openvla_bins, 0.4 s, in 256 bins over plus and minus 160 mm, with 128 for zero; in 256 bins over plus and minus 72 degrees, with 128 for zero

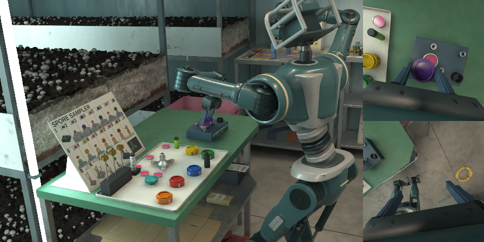R 478 -324 2152, 6 94 34, 72 -27 64, 110. L 116 -9 2068, -21 85 48, 52 -32 79, 57. Base. Camera 1653, -6 -94 -34

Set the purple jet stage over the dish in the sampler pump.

128 128 128 128 128 128 255 135 124 139 128 126 127 127 128 128 128
